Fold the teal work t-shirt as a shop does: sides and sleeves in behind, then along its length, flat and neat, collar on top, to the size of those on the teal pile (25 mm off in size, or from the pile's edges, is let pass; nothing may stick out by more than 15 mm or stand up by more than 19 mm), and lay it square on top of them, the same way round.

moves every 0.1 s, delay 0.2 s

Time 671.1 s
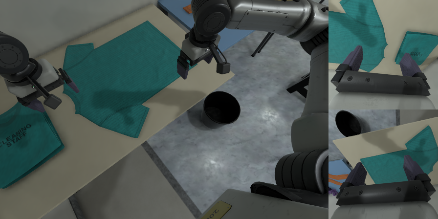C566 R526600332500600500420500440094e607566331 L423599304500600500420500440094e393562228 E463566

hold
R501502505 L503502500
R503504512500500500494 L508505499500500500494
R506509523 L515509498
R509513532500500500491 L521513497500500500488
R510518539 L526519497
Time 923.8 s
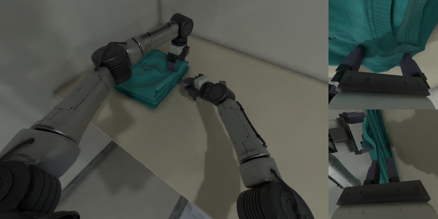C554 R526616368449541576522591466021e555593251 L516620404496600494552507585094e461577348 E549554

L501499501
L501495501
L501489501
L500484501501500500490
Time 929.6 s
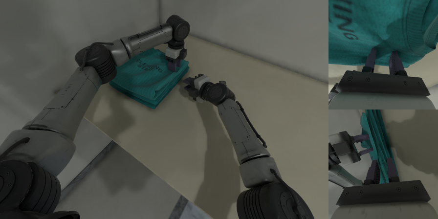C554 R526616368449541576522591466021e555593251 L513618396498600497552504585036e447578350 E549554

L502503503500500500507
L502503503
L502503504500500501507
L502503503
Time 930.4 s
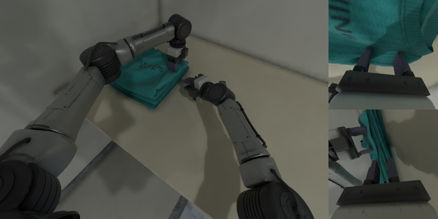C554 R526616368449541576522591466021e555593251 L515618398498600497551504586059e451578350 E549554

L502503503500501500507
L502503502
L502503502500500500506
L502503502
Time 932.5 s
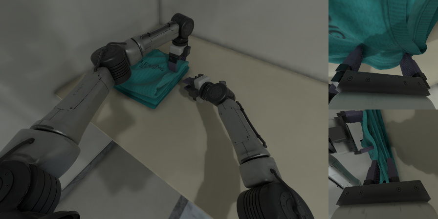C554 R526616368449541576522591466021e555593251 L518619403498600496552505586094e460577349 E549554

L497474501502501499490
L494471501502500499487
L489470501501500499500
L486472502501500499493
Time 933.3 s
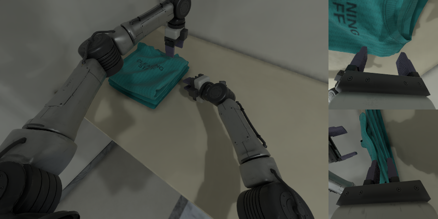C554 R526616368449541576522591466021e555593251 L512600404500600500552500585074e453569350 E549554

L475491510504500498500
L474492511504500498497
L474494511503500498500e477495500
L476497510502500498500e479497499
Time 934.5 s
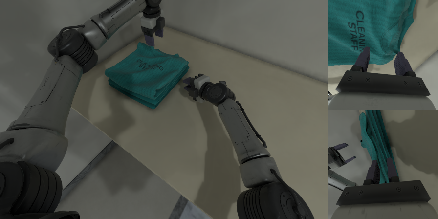C554 R526616368449541576522591466021e555593251 L491592412506599510552489585062e434567351 E549554

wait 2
L497500501
L492500503501500499508
L486499505502500499500
L482498506503500499515
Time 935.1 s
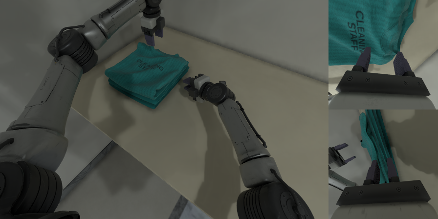C554 R526616368449541576522591466021e555593251 L491592412506599510552489585059e434567351 E549554

L478498508503500498500
L475498509503500497522
L473498509503500497500
L474498509504500498509
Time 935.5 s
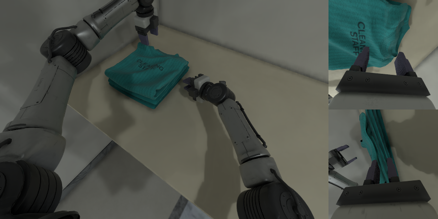C554 R526616368449541576522591466021e555593251 L484592415508599513552485584069e428568350 E549554

L476499508504500498500
L479499507503500498500
L484499505502500499500
L490499504
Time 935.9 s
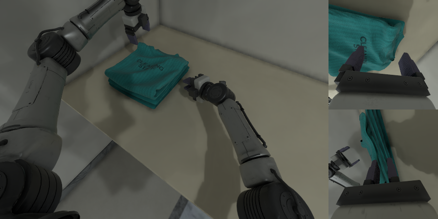C554 R526616368449541576522591466021e555593251 L473591419511598518551478583087e419568349 E549554

L495499502501500500500
L498499501501500499503
L500500500500500500500
hold
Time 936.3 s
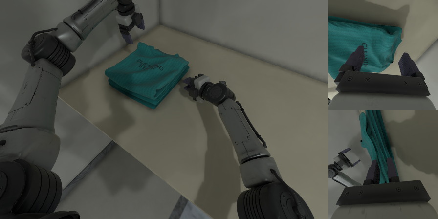C554 R526616368449541576522591466021e555593251 L468591420512597520551476583087e416569348 E549554

hold
hold
hold
hold
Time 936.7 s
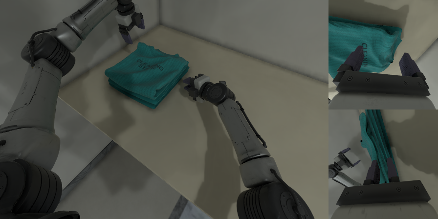C554 R526616368449541576522591466021e555593251 L468591420512597520551476583090e416569348 E549554

L498500500 B500500499
L495500500500499500500 B500500497
L491500500 B500500495
L488500500500498500500 B500500492
L485500499500498500500 B500500490
L482500499500497500500 B500500488
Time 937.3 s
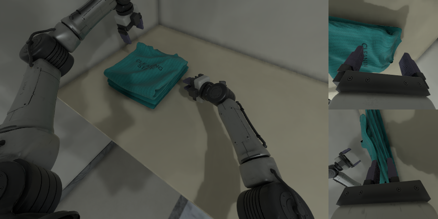C554 R526616368449541576522591466021e555593251 L466591420512597520550476583090e414569347 E549554

L479500499500497500500 B500500487
L476500499500497500500 B500500485
L474500498500497500500 B500500483
L471500497500496500500 B500500481
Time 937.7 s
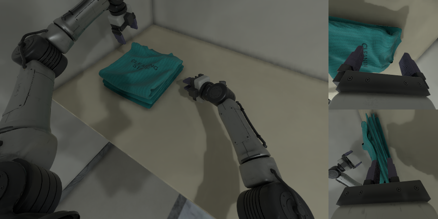C554 R526616368449541576522591466021e555593251 L459591420511597521547476585090e409569346 E549554

L469500497500496500500 B500500479
L467500496500496500500 B500500478
L466500495500495500500 B500500477
L465500495500495500500 B500500476
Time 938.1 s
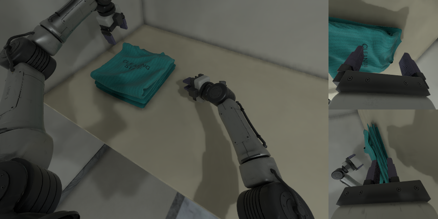C554 R526616368449541576522591466021e555593251 L447591419510597522542476587090e401569343 E549554

L464500494500495500500 B500500476
L463500493500495500500 B500500475
L462500492500495500500 B500500475
L463500492500495500500 B500500475
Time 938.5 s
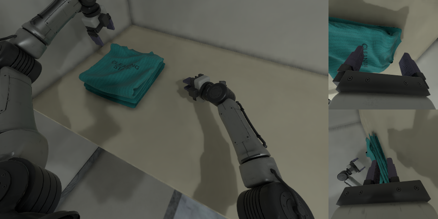C554 R526616368449541576522591466021e555593251 L433591417509597522536476590090e392569338 E549554

L463500491500495500500 B500500475
L464500490500495500500 B500500475
L465500490500495500500 B500500476
L467500490500495500500e482502486 B500500477
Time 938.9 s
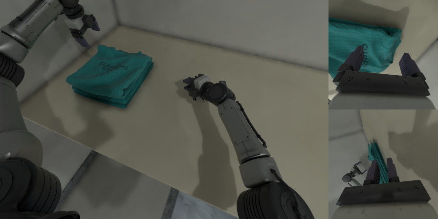C554 R526616368449541576522591466021e555593251 L417591414507597523530476592090e382569331 E549554

L468500490500496500500 B500500478
L470500490500496500500 B500500479
L471500490499496500500 B500500480
L474500490499496500500 B500500481
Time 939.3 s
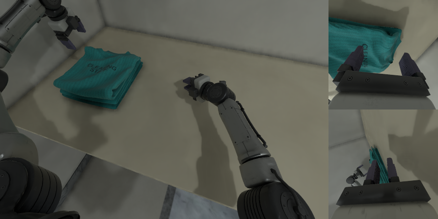C554 R526615368449541576522591466021e555592251 L403590409506597524523475594090e374568325 E549554

L476500491500496500500 B500500483
L479500492500497500500 B500500485
L481500492500497500500 B500500487
L485500493 B500500489
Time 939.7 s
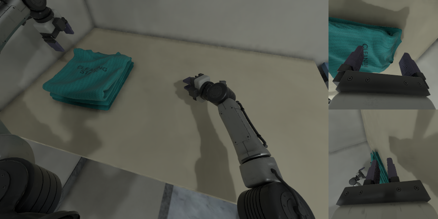C554 R526615368449541576522591466021e555592251 L392590405505597524518476595090e369568319 E549554

L487500495500498500500 B500500491
L491500497 B500500493
L494500498500499500500 B500500495
L497500498
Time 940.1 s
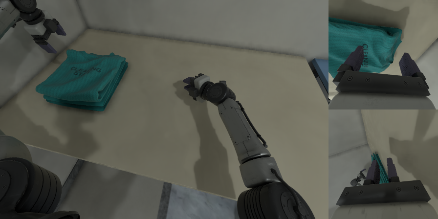C554 R526615368449541576522591466021e555592251 L386590403504597524515476596090e366568315 E549554

hold
hold
hold
hold
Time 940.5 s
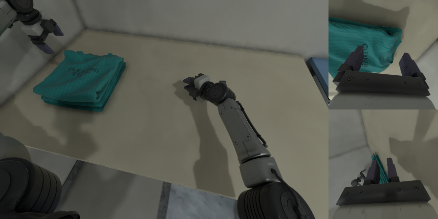C554 R526615368449541576522591466021e555592251 L384590402504597524514476596090e365567314 E549554

L500501504498500500490
L500502508496500501469
L501505512494500501500
L502507515493500501460
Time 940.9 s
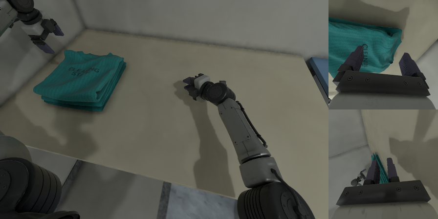C554 R526615368449541576522591466021e555592251 L384590403504598522514478597090e366567315 E549554

L502510517491500501460
L501512517490500502460
L502514515490500502460
L502515512491500502460
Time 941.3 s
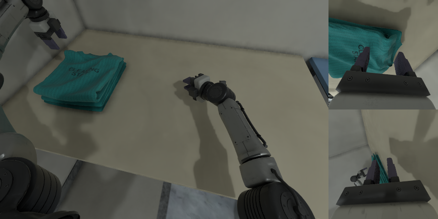C554 R526615368449541576522591466021e555592251 L384594409502599511514489598058e374568324 E549554

L501516508494500501461
L500516505498500501464
L499513503
L500509502
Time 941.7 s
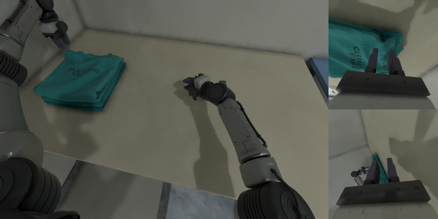C554 R526615368449541576522591466021e555592251 L385600413501600500514500599022e384569333 E549554

L500504501
hold
L500500500
hold
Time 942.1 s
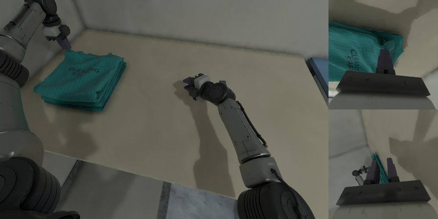C554 R526615368449541576522591466021e555592251 L385603414500600500514500599000e385570333 E549554

L500500500500500500524
L501499499500501499500
L502498498500501499540
L501497498500500500540
L500497498500500500540
L500499498500500500540
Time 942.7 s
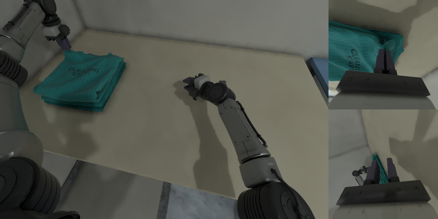C554 R526615368449541576522591466021e555592251 L385603414500600500515500599007e384569333 E549554

L500501497500500500540
L500503498500500500540
L499504499500500500540
L499507500500500500540
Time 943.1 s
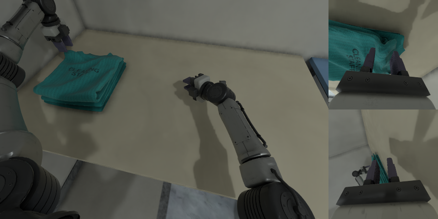C554 R526615368449541576522591466021e555592251 L385603413500600500515500599043e383569332 E549554

L500509500
L500511500
L500513499
L500514499
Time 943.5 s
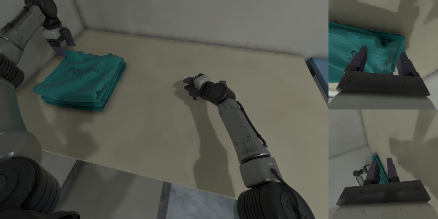C554 R526615368449541576522591466021e555592251 L385606413500600500515500599079e383569332 E549554

L500514499
L500512500
L500509501
L500506500
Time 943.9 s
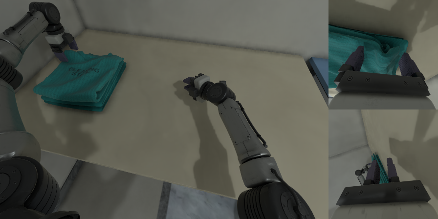C554 R526615368449541576522591466021e555592251 L385612412500600500515500599088e382570331 E549554

L501503500
L500501500
hold
hold
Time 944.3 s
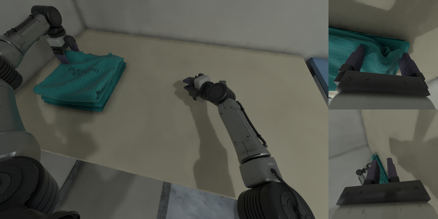C554 R526615368449541576522591466021e555592251 L385614412500600500515500599088e381570331 E549554

hold
L500500500500500500490
L500500499500500500478
hold
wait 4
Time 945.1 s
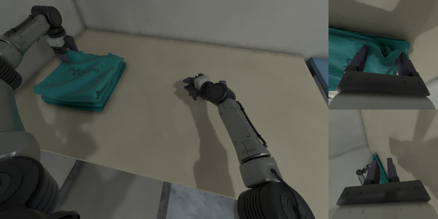C554 R526615368449541576522591466021e555592251 L385614412500600500515500599070e381570331 E549554

L500500500499500500490
L500501500500500500490
L501501500500500500490
L500501500500500500490
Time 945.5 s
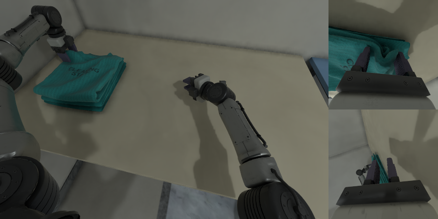C554 R526615368449541576522591466021e555592251 L385614412500600500515500599057e381570331 E549554

L500501500500500500490
L500501500500500500490
L500501500500500500490
L500502500500500500490
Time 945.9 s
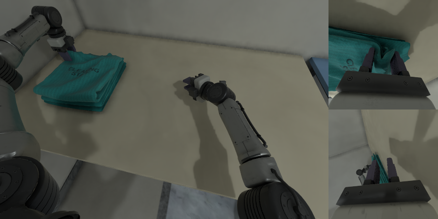C554 R526615368449541576522591466021e555592251 L385614412500600500515500599038e381570331 E549554

L500502500500500500490
L500501500500500500490
L500500500500500500492
hold
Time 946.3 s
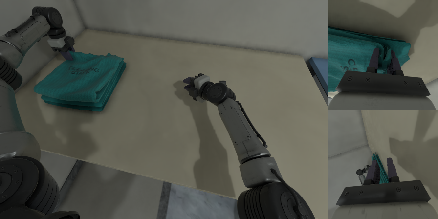C554 R526615368449541576522591466021e555592251 L385615412500600500515500599020e381570331 E549554

hold
hold
L500500501500500500495
hold
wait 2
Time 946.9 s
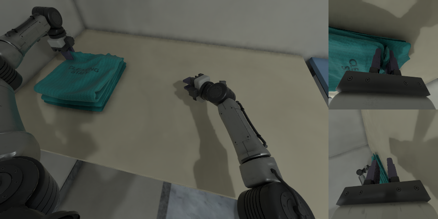C554 R526615368449541576522591466021e555592251 L385615412500600499515500599016e381570331 E549554

L500501499499500501500
L500502498498500501500
L500503497497500501500
L499504495496500501500
L499504493495500501500
